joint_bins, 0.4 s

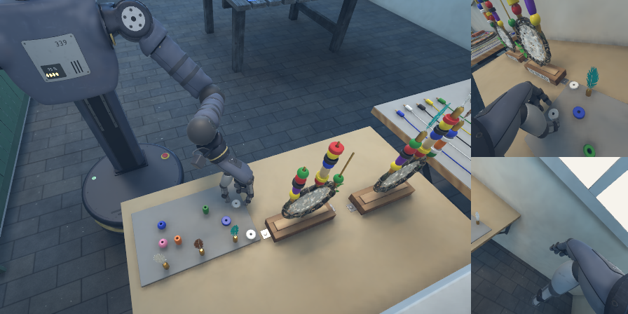R joints 99 51 -67 108 -107 95 -127, 540 -220 1034, 0 0 -100, 100 0 0, 96, tips 15 -12 123, 21 106 124, 4 106 125, -13 107 122, -28 104 102. L joints 28 35 -21 104 10 -91 83, 600 331 753, 28 -19 -94, -54 -84 1, 21, tips 15 -22 124, 15 -72 126, 7 -44 74, -10 -40 66, -21 -39 60. Torso joints 549. Base. Camera 907 179 1362, -57 27 -77, 41 91 2

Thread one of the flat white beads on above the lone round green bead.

128 128 128 128 128 128 128 255 128 128 128 128 128 128 128 128 128 128 128 128 128 128 128 126 129 124 124 127 134 132 33 128 125 128 128 133 129 128 128 128 128 128 128 128 128 128 129 128 128 128
